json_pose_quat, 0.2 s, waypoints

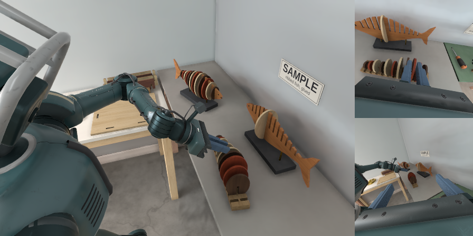R 333 -407 316, 53 84 -8, 84 -53 -2, 110. L 497 54 181, 80 -25 -55, -30 -95 0, 13. Base. Camera 204 -372 681, 27 75 -60, 91 -40 -8
{"right": {"position": [0.333, -0.407, 0.316], "rotation": [0.333, -0.648, -0.349, -0.589], "gripper": 0.110}, "left": {"position": [0.497, 0.054, 0.181], "rotation": [0.073, 0.869, -0.136, 0.470], "gripper": 0.013}, "base": [0.000, 0.000, 0.000]}

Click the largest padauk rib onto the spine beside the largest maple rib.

{"left": {"position": [0.494, 0.048, 0.163], "rotation": [0.074, 0.871, -0.140, 0.466]}, "base": [0.000, -0.001, 0.000]}
